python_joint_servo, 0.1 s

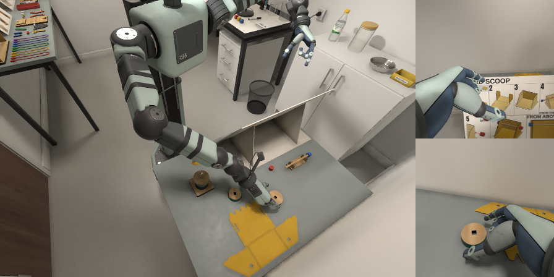R joints 79 30 64 71 6 25 -13, 678 -134 32, 35 59 -73, 86 -51 0, 49, tips 13 -3 105, 13 81 106, 5 36 62, -8 34 56. L joints 145 76 55 123 42 -9 -14, 474 202 344, 4 -71 -70, -100 -5 0, 48, tips 12 2 105, 12 -81 105, 5 -36 62, -9 -33 55. Torso joints 755. Base. Camera 675 -494 701, -41 46 -79, 73 68 2
right.servo_j([1.373, 0.532, 1.109, 1.242, 0.111, 0.432, -0.221])
right.gripper.move(0.049)
right.move_thumb(0.013, -0.003, 0.105)
right.move_index(0.013, 0.081, 0.106)
right.move_middle(0.005, 0.036, 0.062)
right.move_ring(-0.008, 0.034, 0.056)
left.servo_j([2.524, 1.328, 0.953, 2.155, 0.733, -0.160, -0.241])
left.gripper.move(0.048)
left.move_thumb(0.012, 0.002, 0.105)
left.move_index(0.012, -0.081, 0.105)
left.move_middle(0.005, -0.036, 0.062)
left.move_ring(-0.009, -0.033, 0.055)
torso.move(0.755)
base.move(0.000, 0.000, 0.000)

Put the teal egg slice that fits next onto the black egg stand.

right.servo_j([1.366, 0.520, 1.109, 1.225, 0.112, 0.433, -0.216])
right.move_thumb(0.013, -0.003, 0.104)
right.move_index(0.013, 0.082, 0.105)
left.gripper.move(0.049)
base.move(0.000, 0.000, 0.001)
